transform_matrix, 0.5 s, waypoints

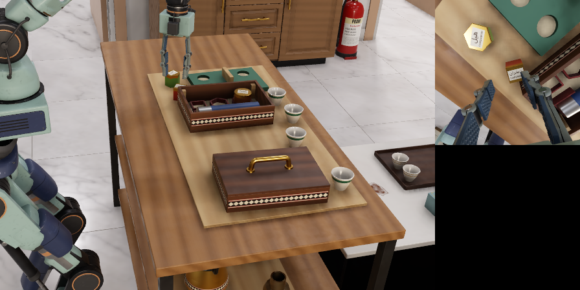R 521 182 104, -5 -6 -100, 83 -56 0, 52. Base. Camera -19 -1404 897, 34 77 -54, 93 -38 4
matrix: 0.558 0.828 -0.048 0.521 0.826 -0.560 -0.063 0.182 -0.079 -0.005 -0.997 0.104; gripper: 0.052
base: 0.000 0.000 0.000

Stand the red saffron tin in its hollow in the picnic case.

matrix: 0.558 0.826 -0.080 0.534 0.817 -0.564 -0.118 0.169 -0.143 0.000 -0.990 0.108
